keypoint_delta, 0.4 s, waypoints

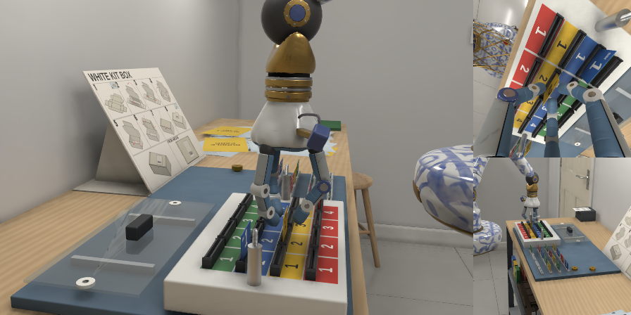R 65 200 581, -1 100 -1, -98 0 22, 23, tips 0 -21 146, 16 10 146, -16 9 146. Base. Camera 298, 0 21 98, 100 -2 0

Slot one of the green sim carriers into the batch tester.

R508459518505500499495500502t500498500i503502500m497501500 B500500500
